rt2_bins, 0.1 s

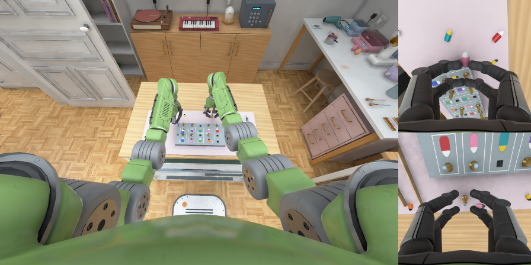R 633 -71 73, 0 0 -100, 3 100 0, 20, tips 18 -18 147, 18 18 147, -18 18 147, -18 -18 147. L 579 152 85, 1 0 -100, 94 -34 1, 8, tips 18 13 131, 18 -11 131, -18 -6 130, -18 6 130. Base. Camera 101 2 792, 48 1 -88, 2 -100 0

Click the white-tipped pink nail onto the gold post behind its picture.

0 128 128 128 128 128 128 215 128 128 128 128 128 128 128 128 128 128 128 128 125 120 130 128 128 95 255 128 128 128 128 128 128 128 128 128 128 128 128 128 128 128
